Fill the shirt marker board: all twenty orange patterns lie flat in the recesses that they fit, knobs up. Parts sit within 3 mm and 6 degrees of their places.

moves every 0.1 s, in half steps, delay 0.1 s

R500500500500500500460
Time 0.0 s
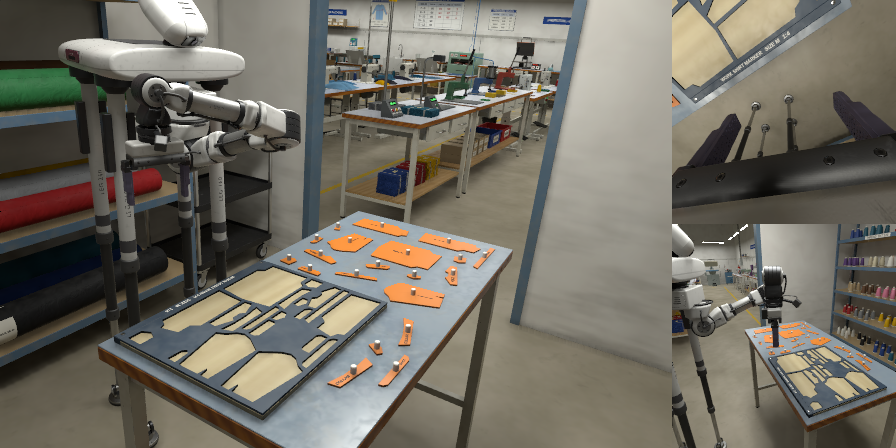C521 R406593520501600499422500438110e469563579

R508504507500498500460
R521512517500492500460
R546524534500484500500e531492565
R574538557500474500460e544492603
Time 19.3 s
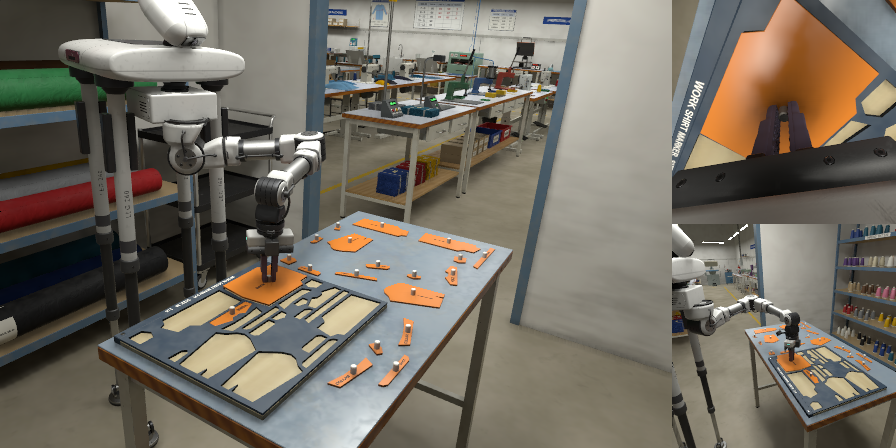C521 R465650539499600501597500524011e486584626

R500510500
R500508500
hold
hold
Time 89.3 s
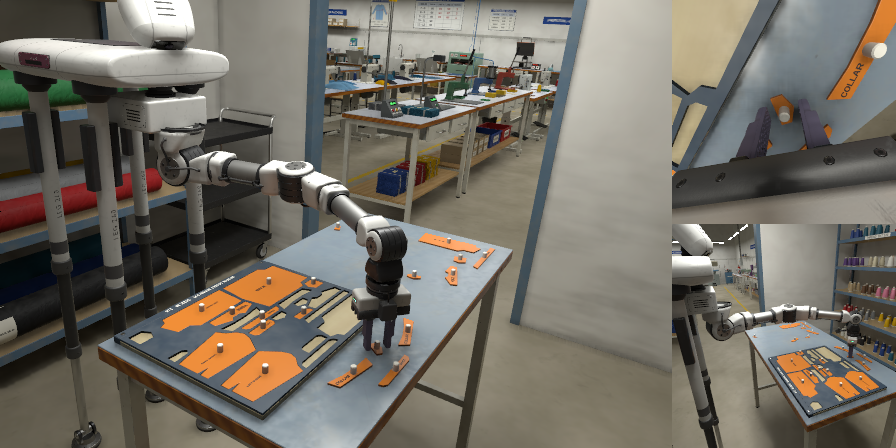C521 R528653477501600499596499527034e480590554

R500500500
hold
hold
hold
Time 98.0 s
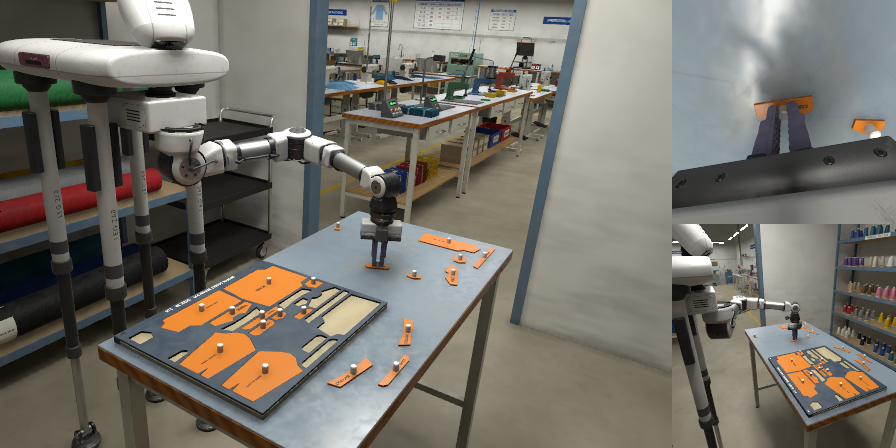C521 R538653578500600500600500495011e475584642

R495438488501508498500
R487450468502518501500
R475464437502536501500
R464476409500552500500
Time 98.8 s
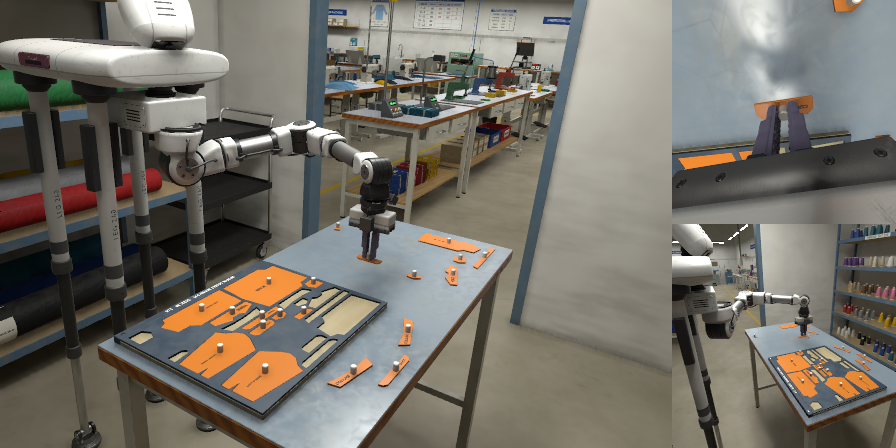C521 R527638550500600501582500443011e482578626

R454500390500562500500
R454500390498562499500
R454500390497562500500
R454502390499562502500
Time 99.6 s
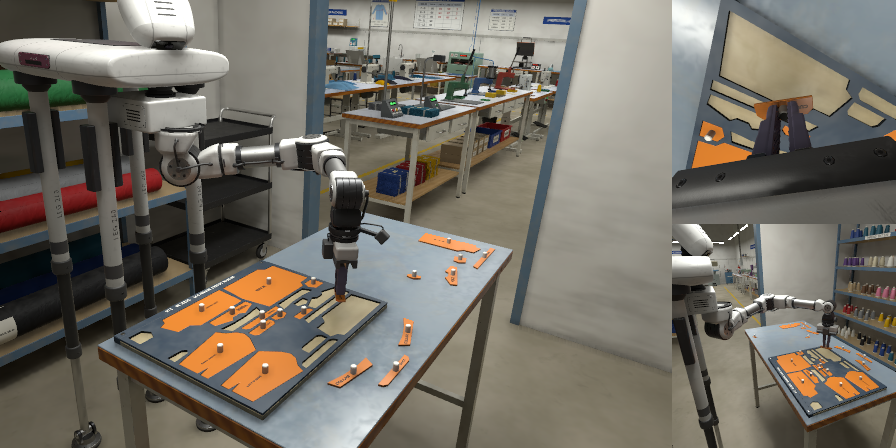C521 R506638501500600500501500400011e489581587

R455510395500560500500
R457512401497556500500
R468518426497542500500
R482524456498526499500
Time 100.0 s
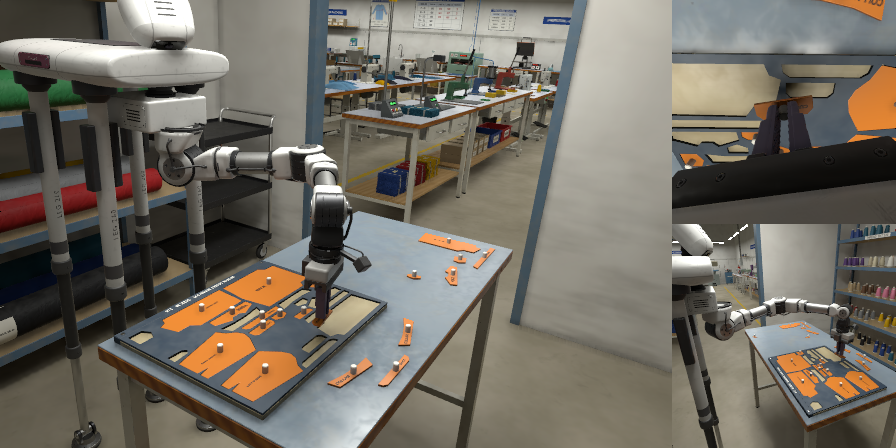C521 R497641479500600500458500409011e485584567

R493532481500512500500
R497538495500504500500
R500530500
R502516501
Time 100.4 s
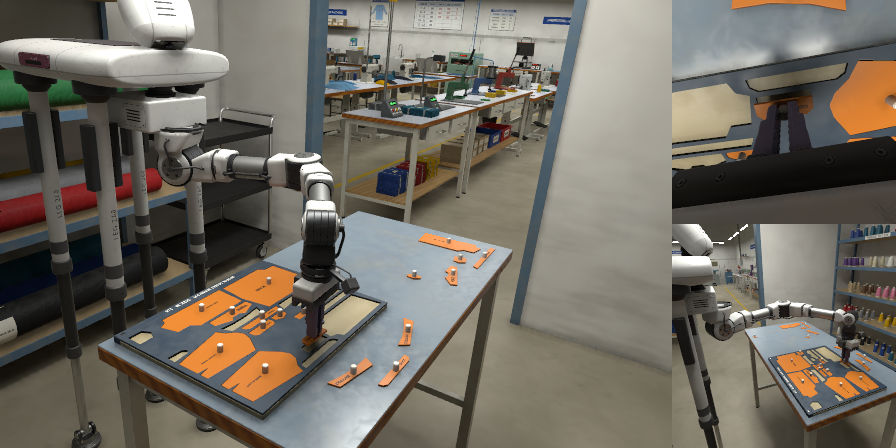C521 R495648475500600500451500413011e485588565

R500506500
hold
hold
hold
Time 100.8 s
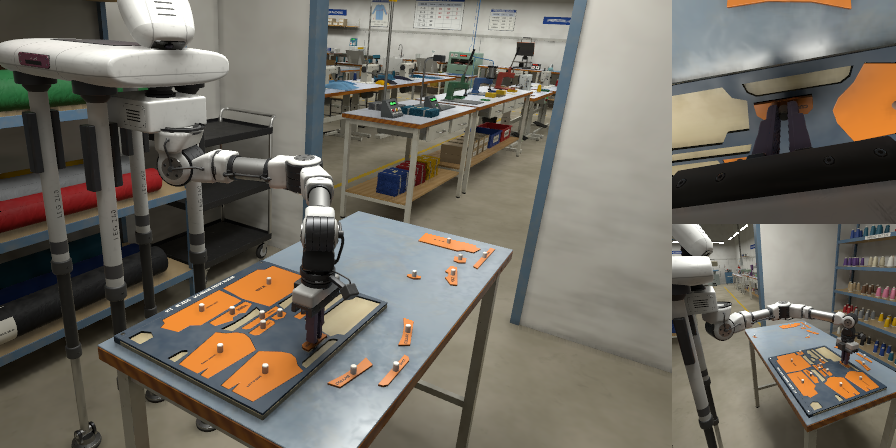C521 R495649475500600500451500413011e485588565

R502502501
hold
R501508498
R500512500
R500510500
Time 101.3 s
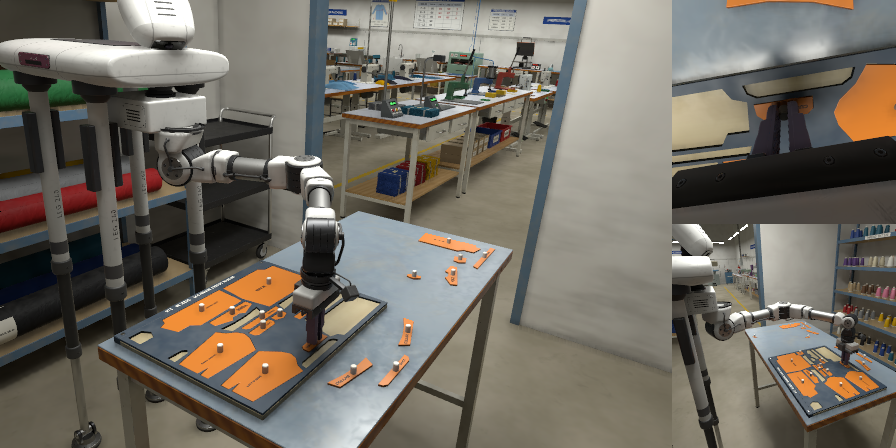C521 R495650475500600500451500413011e485589565

hold
hold
R500504500500500500523
hold
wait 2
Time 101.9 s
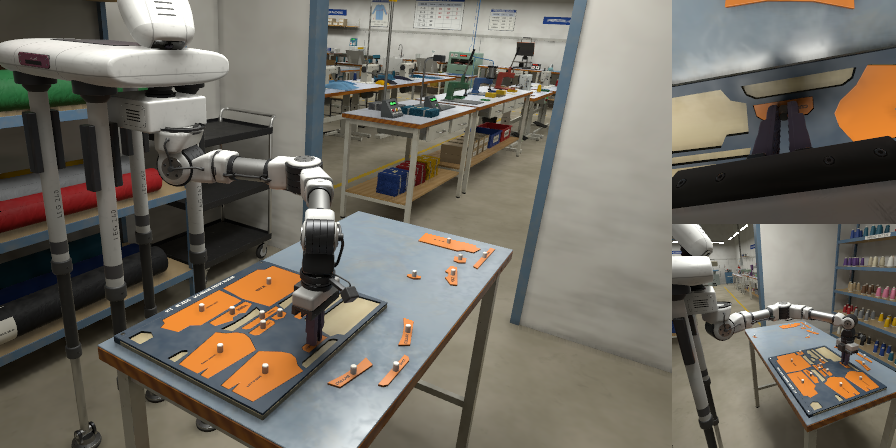C521 R495651475500600500451500413020e485589565

hold
hold
hold
hold
R500474500
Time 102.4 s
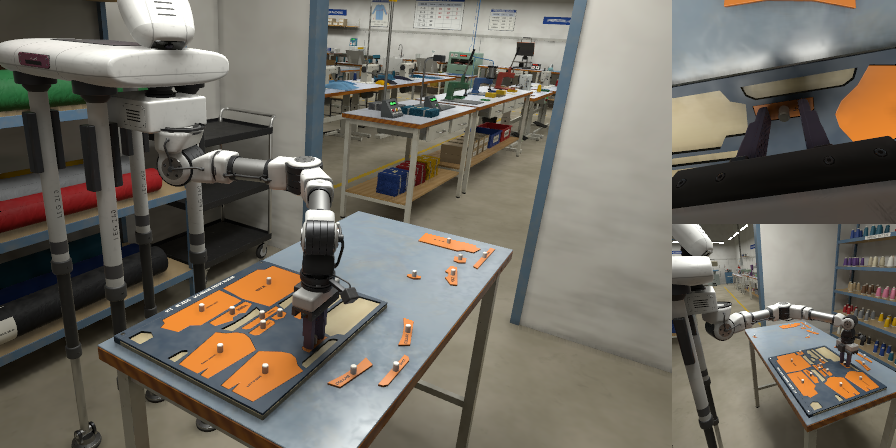C521 R495651475500600500451500413033e485589565

R503450503
R510454513500496500500
R521470528500490500500
R541482553500482500500
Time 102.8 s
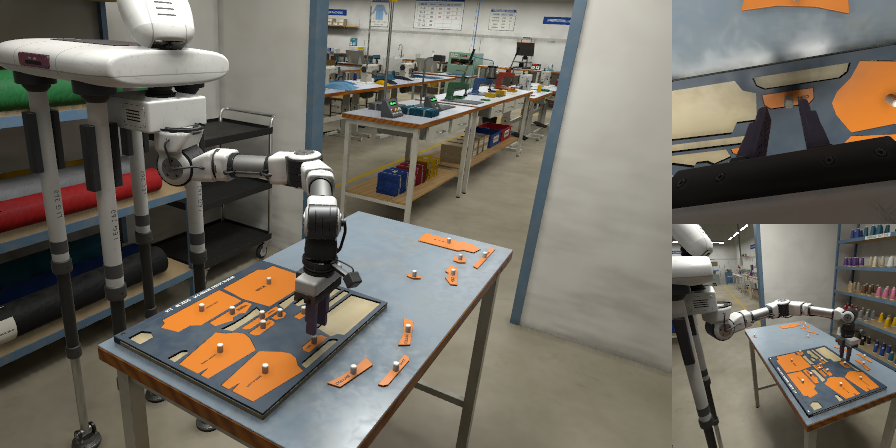C521 R498642478500600500454500411033e485584568

R559488579500474500500
R569492592500470500500
R572496595502468501500
R572498595502468501500
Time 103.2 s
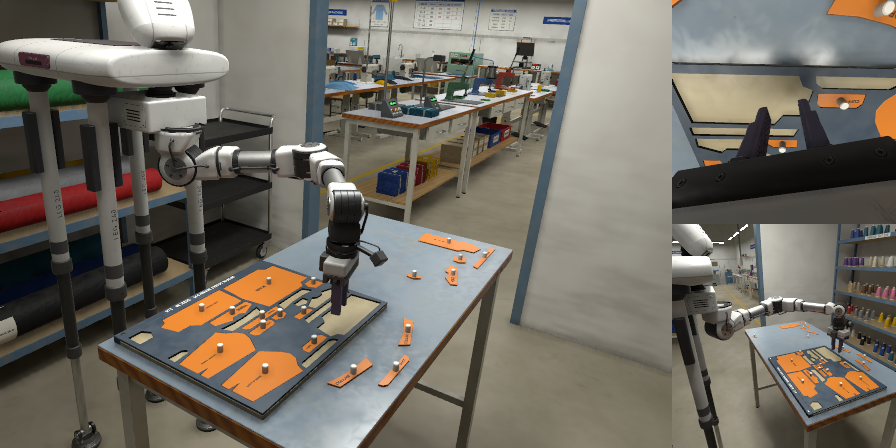C521 R512640497500600500474500403033e489583584

R572500595500470500500
R571500596500470500500e503508568
R571502596500468500500
R572502595500468500500
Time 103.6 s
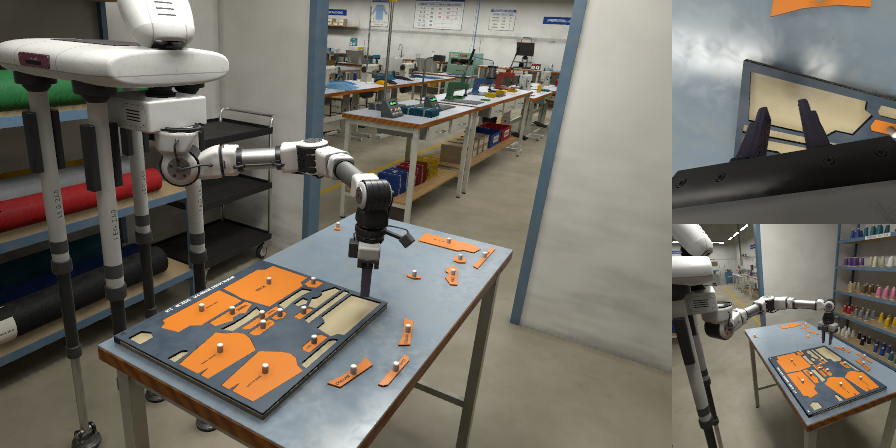C521 R527640518500600500498500400033e489584600

R572500595500470500500
R571500596502470501500
R571500596503468500500
R572502595501468498500
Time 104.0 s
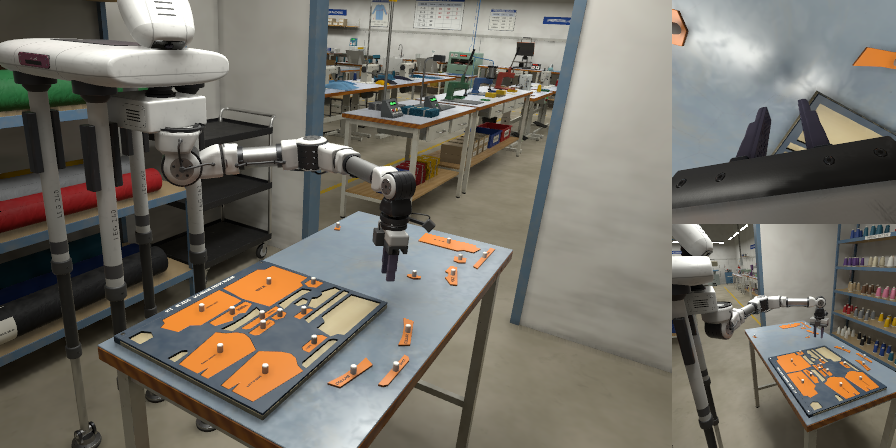C521 R543640539500600500521500402033e488584610

R570504593500468500500
R568508594500470500500
R564510588501472498500
R548512564501480498500
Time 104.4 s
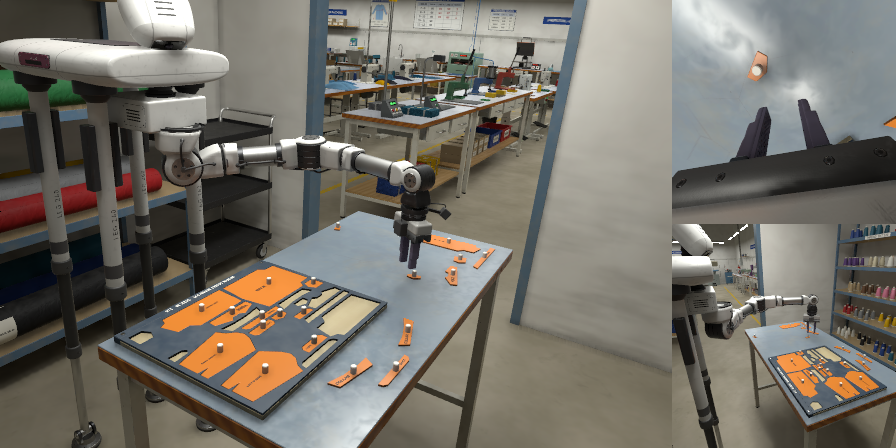C521 R558642559500600500543500410033e487585615

R529514537500488500500
R513510516500494500500
hold
R500500500501500498500
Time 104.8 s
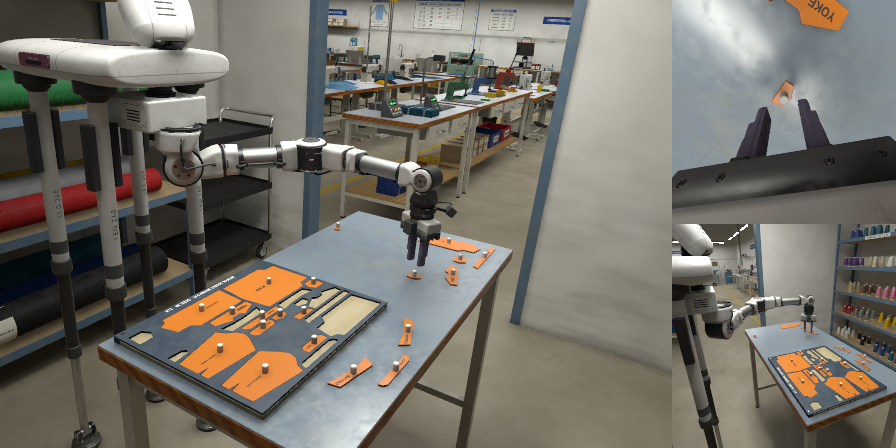C521 R562644564500600500548500412033e487587614

hold
R500504500
R503526500
R503548500
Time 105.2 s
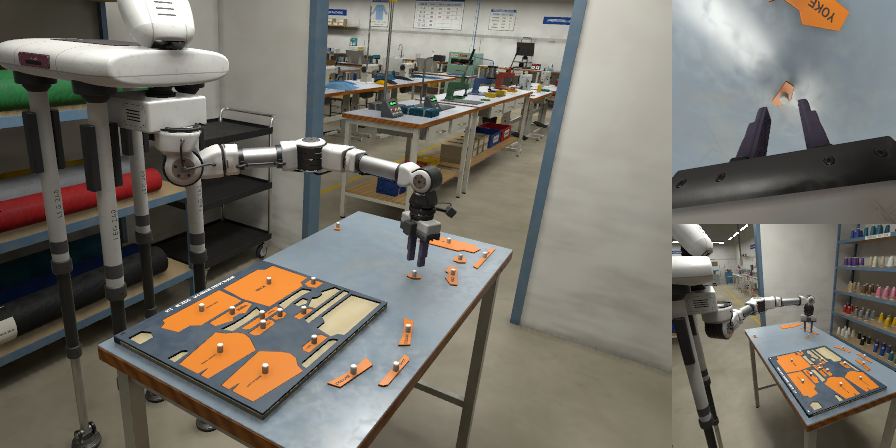C521 R562646564500600500548500412033e487588614

R501548498
R498532499
R498514499
R500506500
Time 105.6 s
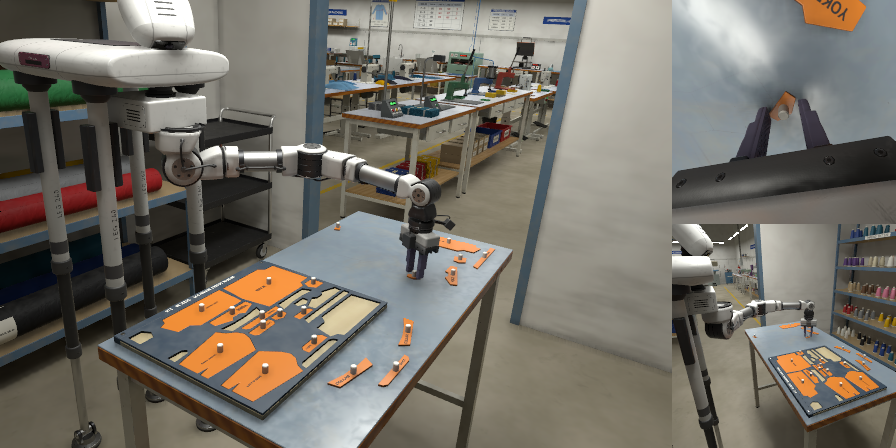C521 R562653564500600500548500412033e487591614

hold
R500500500500500500466
hold
hold
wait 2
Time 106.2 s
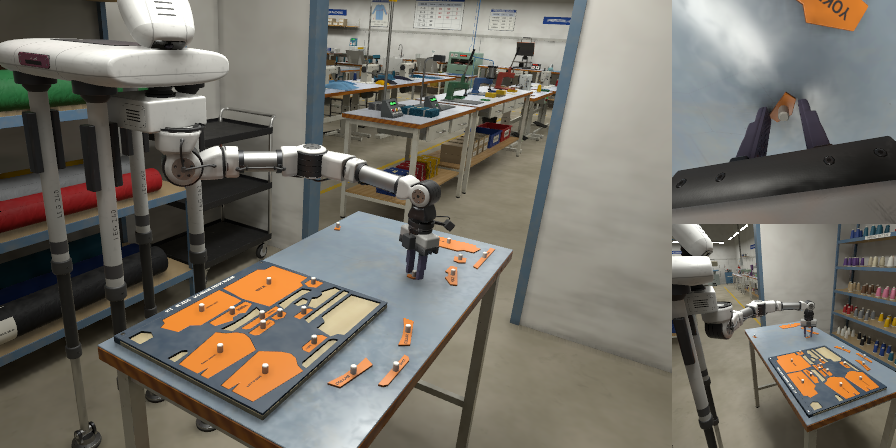C521 R562653564500600500548500412025e487591614

hold
hold
hold
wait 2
R500470500
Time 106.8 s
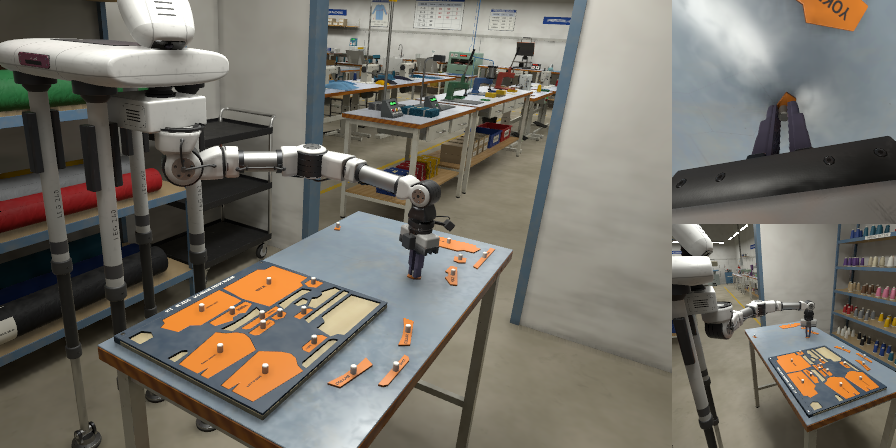C521 R562653564500600500548500412011e487591614

R498444499500498500500
R486438491500492500500
R469450481500484500500
R440464463500470500500
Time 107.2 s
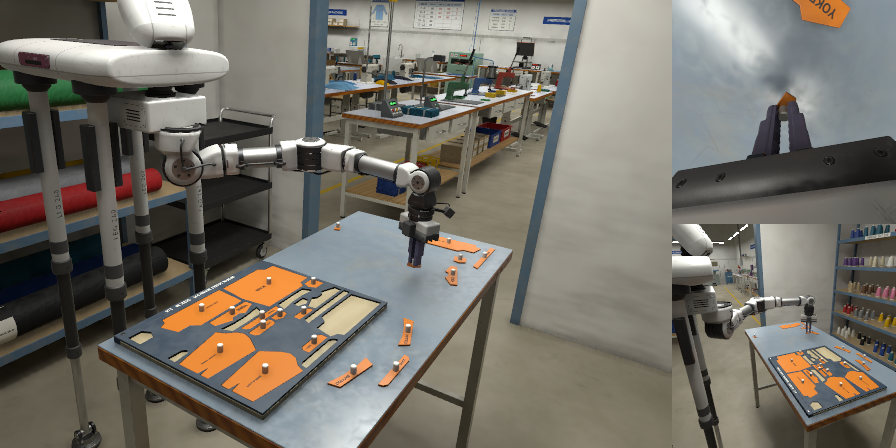C521 R559642562501600500554500416011e486585616

R414476446500456500500
R401486438500450500500
R396494434499448502500
R394498434499446502500
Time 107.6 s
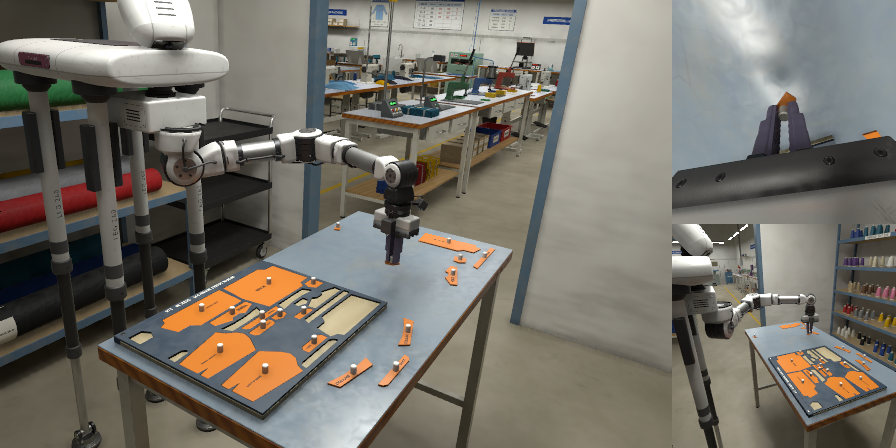C521 R536638547501600500583499444011e484580622

R392498433499446502500
R392498433499446502500
R393500431500446503500
R393502431500446503500
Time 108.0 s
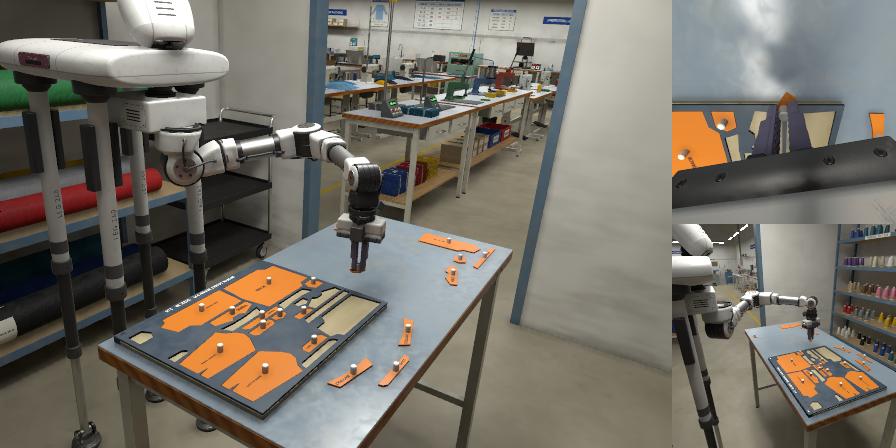C521 R515638535501600500597499476011e484576620

R394506434499446502500
R397508436499448502500
R404510440499452502500
R428516455500464500500
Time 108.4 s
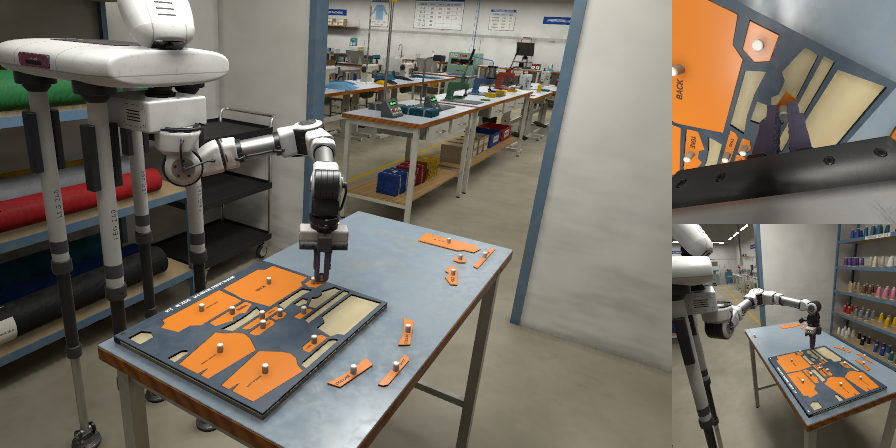C521 R491641519501600500598499518011e486573611

R457522474500478500500
R482532487499490502500
R494538495
R498530499
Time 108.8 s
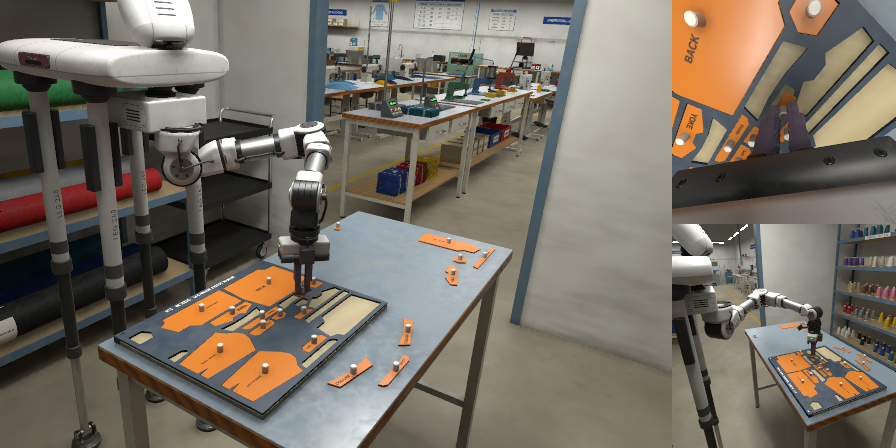C521 R487647517500600499597500525011e487575607

R500516500
R502506501
hold
hold
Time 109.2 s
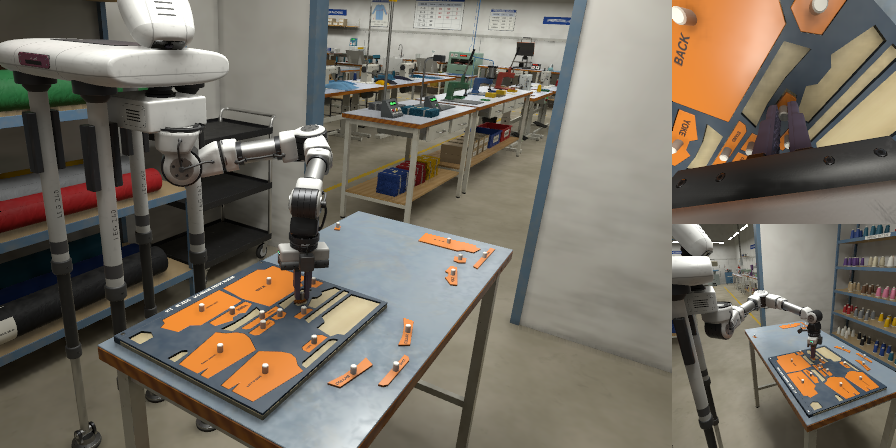C521 R487649517500600499597500525011e487576607

hold
R500502500
R500506500
R500510500
R500512500
R500510500
